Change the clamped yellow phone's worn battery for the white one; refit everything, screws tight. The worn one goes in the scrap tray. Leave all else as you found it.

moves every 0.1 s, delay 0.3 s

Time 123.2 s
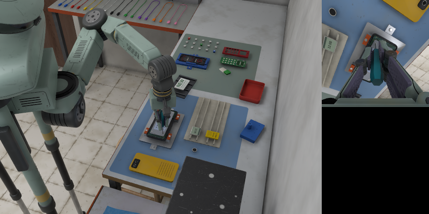C544 R501708446500600500407500464012e441647515

R500501500500448500500e500498499
R500501500500447500500e501502500
R500501500500448500500e500498499
R500501500500447500500e499499500
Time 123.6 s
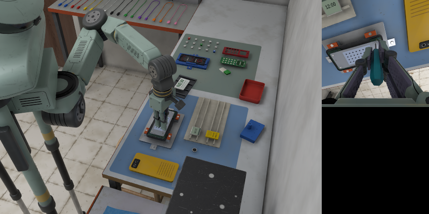C544 R501708447500600500450500413012e441647515

R500501500500447500500e498497500
R500501500500447500500e500501501
R500501500500448500500e499500501
R500501500500447500500e500502501
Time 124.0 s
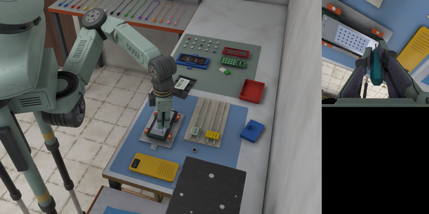C544 R501708447500600500534500406012e441646515

R500501500500447500500e499499500
R500501500500446500500e500501501
R500501500500447500500e500500500
R500501500500448500500
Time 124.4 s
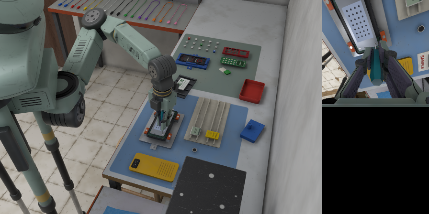C544 R500708447500600500585500448012e441647515

R500501500500452500500
R500501500500469500500e496487495
R500500500
R500497500
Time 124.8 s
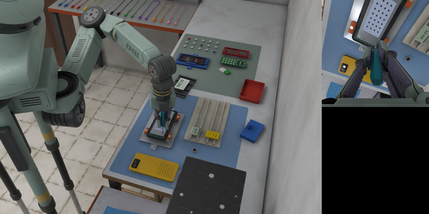C544 R500708447500600500596500529012e439642513

R500494500500504500500
R500494500501522500500
R500497500501542500500
R501500500500552500500e510527508
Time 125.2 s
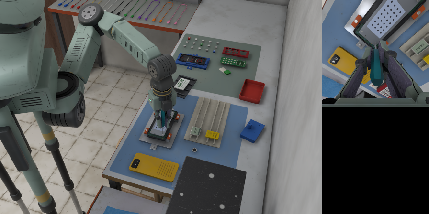C544 R500708447500600500592500539012e439641513

R501501500500554500500
R500501500500554500500e507520505
R500501500500555500500
R500500500500554500500
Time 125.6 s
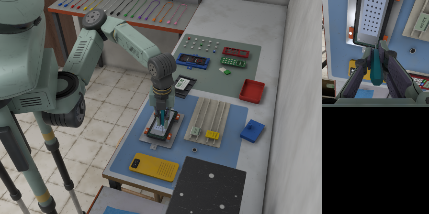C544 R500706447500600500596500471012e442650516

R501500500501554500500
R501500500501554500500e505511502
R500501500500554500500e501503500
R500501500500554500500e501503500
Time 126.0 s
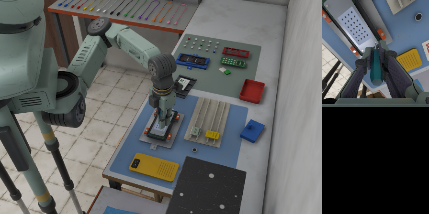C544 R501707447500600500545500411012e445659517

R500501500500555500500e500500500
R500500499500554500500
R500500499500554500500e500499500
R500501500500555500500e500501500
